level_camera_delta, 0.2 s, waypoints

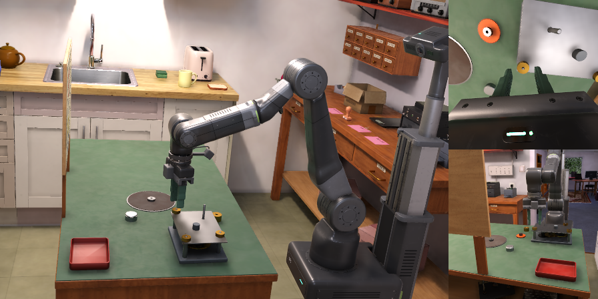R -70 692 1542, 0 100 0, 44 0 -90, 40. Base. Camera 798, 3 32 95, 99 -10 0

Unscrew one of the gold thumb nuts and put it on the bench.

R500516500501499501500 B500500500
